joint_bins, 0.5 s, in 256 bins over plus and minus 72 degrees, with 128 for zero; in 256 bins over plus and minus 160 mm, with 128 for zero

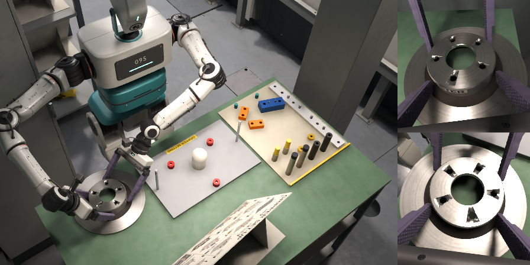R joints 104 66 -121 79 -50 78 -103, 441 -365 30, -13 48 -87, 97 26 0, 124. L joints 94 -7 -113 86 -111 26 37, 415 -270 33, 18 -68 -71, -97 -26 0, 124. Torso joints 373. Base. Camera 1218 -507 1414, -49 37 -79, 56 83 3

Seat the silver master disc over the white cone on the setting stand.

124 127 130 130 133 127 128 245 121 126 129 122 117 124 132 246 128 128 128 128
